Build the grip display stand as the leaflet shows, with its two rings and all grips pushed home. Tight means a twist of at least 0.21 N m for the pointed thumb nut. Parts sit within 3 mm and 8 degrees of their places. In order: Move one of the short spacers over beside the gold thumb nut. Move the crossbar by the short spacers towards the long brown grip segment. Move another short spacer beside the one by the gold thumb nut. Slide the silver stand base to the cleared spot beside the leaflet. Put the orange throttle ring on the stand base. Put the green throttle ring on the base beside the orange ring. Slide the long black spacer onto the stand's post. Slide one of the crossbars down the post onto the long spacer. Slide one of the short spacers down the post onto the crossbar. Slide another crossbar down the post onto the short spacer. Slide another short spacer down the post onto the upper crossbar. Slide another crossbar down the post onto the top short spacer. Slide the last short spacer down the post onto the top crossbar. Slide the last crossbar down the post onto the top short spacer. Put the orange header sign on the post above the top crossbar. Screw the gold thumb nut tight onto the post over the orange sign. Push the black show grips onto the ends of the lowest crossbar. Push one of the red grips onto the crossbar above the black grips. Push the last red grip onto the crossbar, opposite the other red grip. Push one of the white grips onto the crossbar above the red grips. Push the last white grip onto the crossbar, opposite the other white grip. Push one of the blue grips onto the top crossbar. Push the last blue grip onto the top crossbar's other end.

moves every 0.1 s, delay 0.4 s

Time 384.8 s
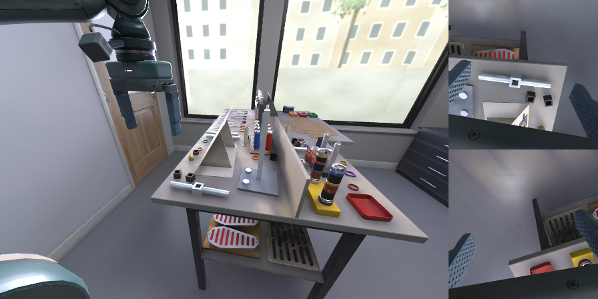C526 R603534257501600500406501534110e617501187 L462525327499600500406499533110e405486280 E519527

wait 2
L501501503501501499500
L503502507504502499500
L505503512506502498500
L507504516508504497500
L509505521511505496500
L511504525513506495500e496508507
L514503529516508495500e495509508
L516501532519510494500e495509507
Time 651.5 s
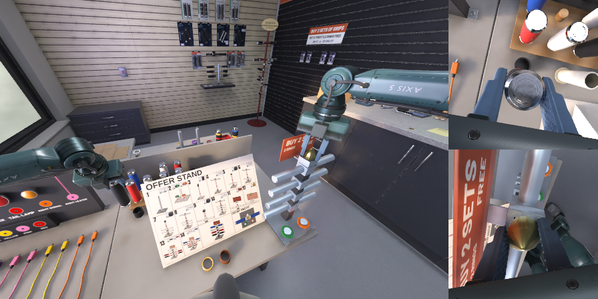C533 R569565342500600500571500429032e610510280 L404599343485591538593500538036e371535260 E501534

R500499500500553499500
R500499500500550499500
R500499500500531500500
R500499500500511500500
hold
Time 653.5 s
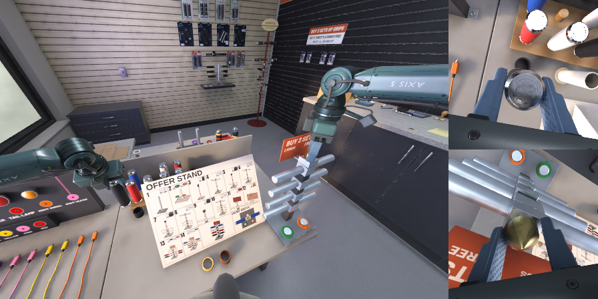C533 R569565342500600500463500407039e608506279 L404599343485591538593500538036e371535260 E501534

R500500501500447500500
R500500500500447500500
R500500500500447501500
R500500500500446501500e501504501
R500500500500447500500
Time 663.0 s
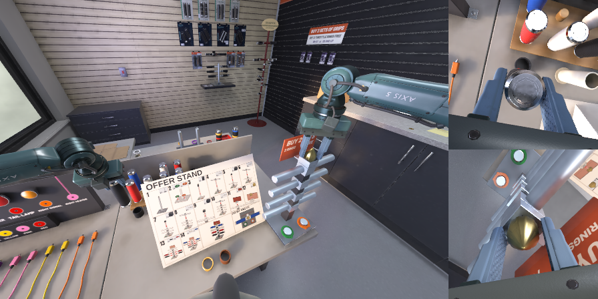C533 R569565342501600500401500514039e613520282 L404599343485591538593500538036e371534260 E501534

R500500500500500500461
hold
hold
hold
R500500500500504500500
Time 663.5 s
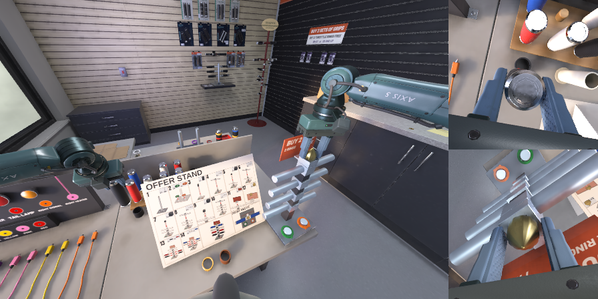C533 R569565342501600500400501496039e613521282 L404599343485591538593500538036e371534260 E501534

R500500500500522500500
R500500500500541500500
R500500500500551500500e500494498
R500500500500553500500
R500500500500552500500
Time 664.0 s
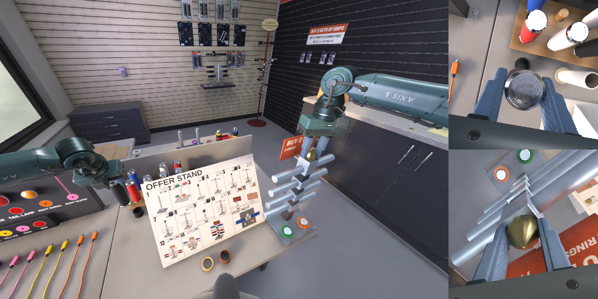C533 R569565342501600500400501503032e613521282 L404599343485591538593500538036e371534260 E501534

R500500500500552500500
R500500500500552499500
R500500500500552499500e498493499
R500500500500552500500
R500500500500553500500
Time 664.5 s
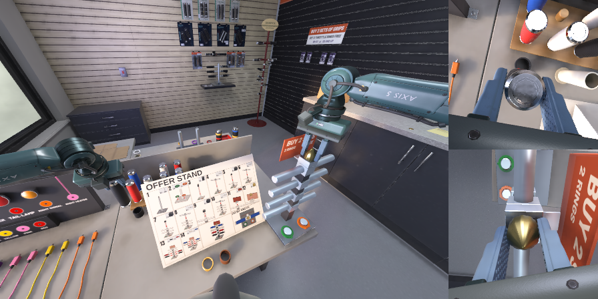C533 R569565342500600500444500583032e612519281 L404599343485591538593500538036e371534260 E501534

R500500500500553500500
R500500500500552500500e498493499
R500500500499552500500
R500500500499552500500
R500500500500553500500
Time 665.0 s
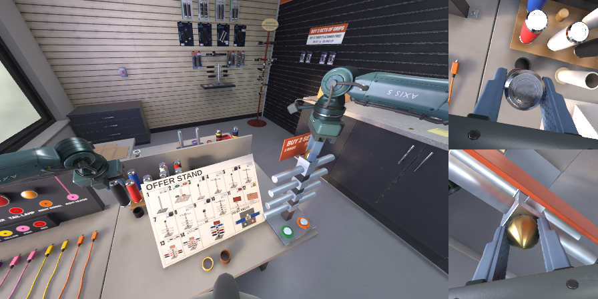C533 R569565342500600500539499592032e612517281 L404599343485591538593500538036e371534260 E501534

R500500500500553500500
R500500500500552500500e498493499
R500500500500552500500
R500500500500553500500
R500500500500553499500
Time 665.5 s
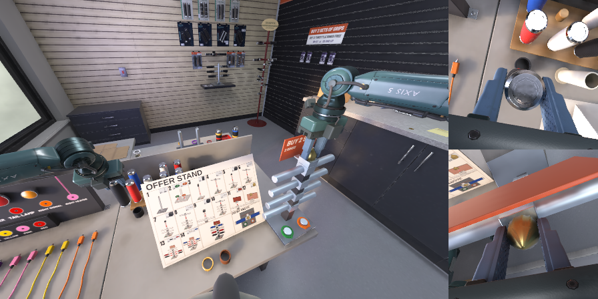C533 R569565342500600500598500518032e611514280 L404599343485591538593500538036e371534260 E501534

R500499500500552499500e496492499
R501499500500553499500
R501499500499553500500
R501499500499553500500
R501499500500553499500e495490499
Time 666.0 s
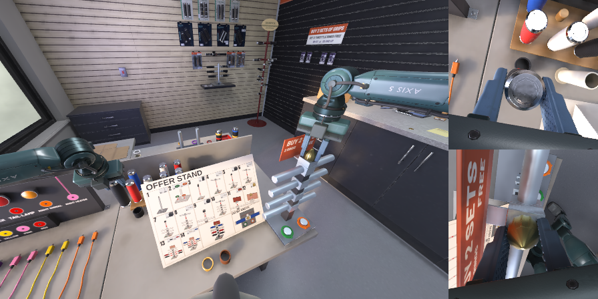C533 R569566342500600500569500428032e611511280 L404599343485591538593500538036e371534260 E501534

R500499500500550499500
R500499500500532500500
hold
hold
hold
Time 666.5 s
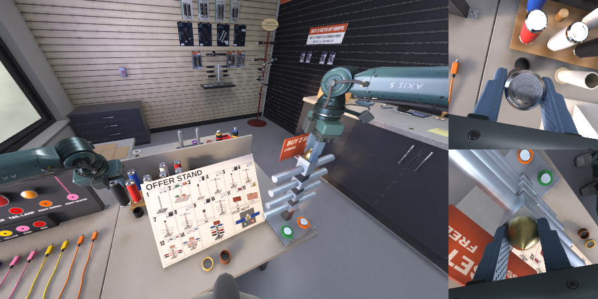C533 R569565342500600500479500402032e609507279 L404599343485591538593500538036e371534260 E501534

R500499500500502500510
R500499500500502500508
hold
R500500499
hold
hold
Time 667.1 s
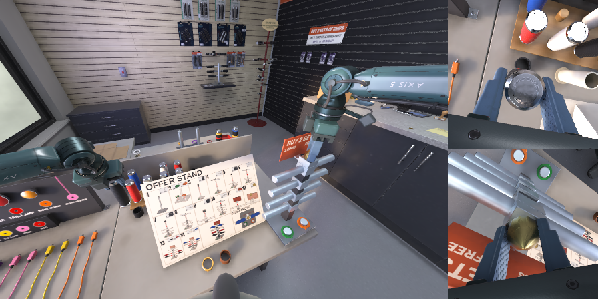C533 R569565342500600500462500408033e609506279 L404599343485591538593500538036e371534260 E501534

R500494500
R500484500
R500472500500499500500
R500463499500498499500
R500468494500491498500
R500483485499480497500
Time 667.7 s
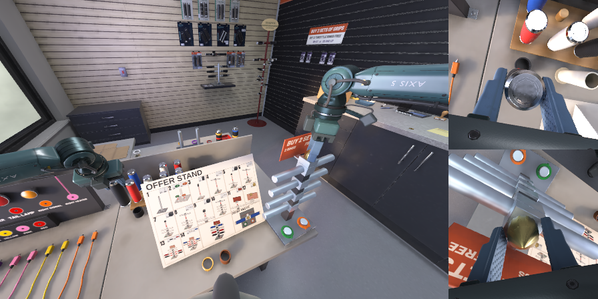C533 R569564342500600500460500408040e609506278 L404599343485591538593500538036e371534260 E501534

R501495479499471496500
R502500478499468496500e509498489
R501500478500468495500
R501499479500469495500
R501499479501469495500
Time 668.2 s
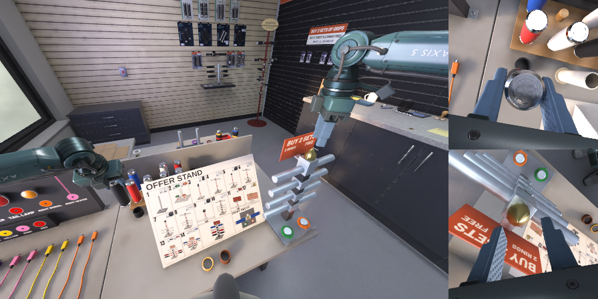C533 R569550339503600500475501403040e608501276 L404599343485591538593500538036e372534260 E501534

R501500479502469496500
R501500479502469496500
R500499479502469496500
R500499482502473497500
R500500487502480498500
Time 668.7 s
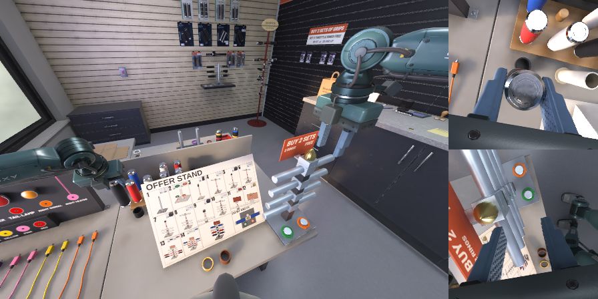C533 R570550327512599505535500406040e614502269 L404599343485591538593500538036e372534260 E501534

R500500493501487499500
R500500497
hold
hold
hold
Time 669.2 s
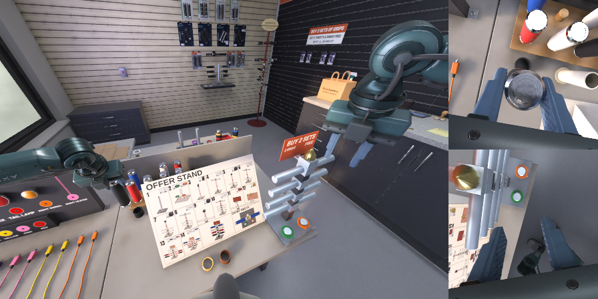C533 R570550317513598516577500436040e621506262 L404599343485591538593500538036e371534260 E501534

hold
hold
R500501500
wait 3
B501501504
B503505516
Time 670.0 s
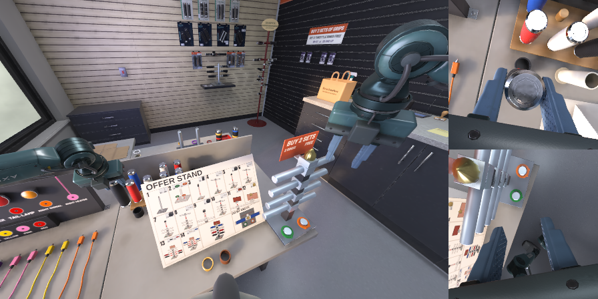C533 R570550316513598516580499440040e621507261 L404599343485591538593500538036e371534260 E501534

B506511532
B508517547
B510521558
B512523565
B512523568
B511522565
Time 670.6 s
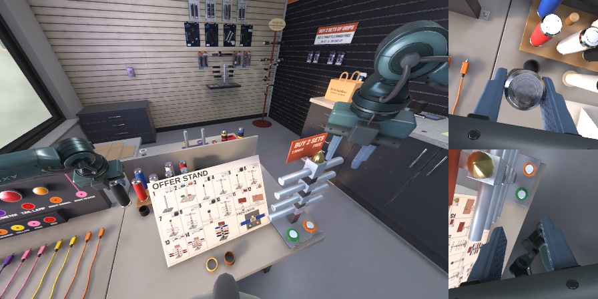C533 R570550316513598516580500440040e621507261 L403599343484591538593500538036e371534261 E500534

B510520557
B508516545
B505510531
B502504514
hold
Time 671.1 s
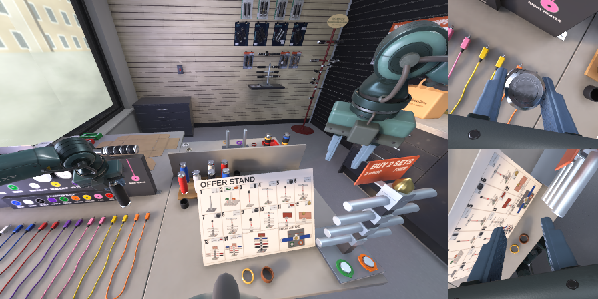C533 R570550316513598516580499440040e621507261 L404599343485591538593500538036e372534260 E501534

hold
hold
hold
hold
hold
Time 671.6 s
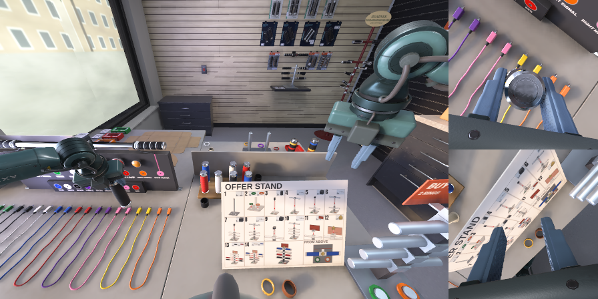C533 R570550316513598516580499440040e621507261 L404599343485591538593500538036e372534260 E501534

R494507507501496500516
R485515515501490499500
R477524525502485499500
R470530532503481499500
R466534535503478499500
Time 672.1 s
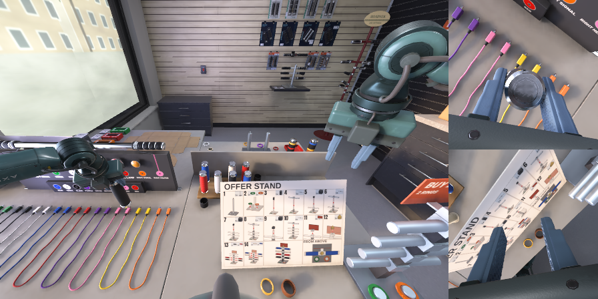C533 R570550316513598516580500440040e621507261 L404599343485591538593500538036e371534260 E501534

R465535536504477499500
R464535536504477500500e476509531
R464535537504476501500e475512530
R464536537505476501500
R464536536505477501500
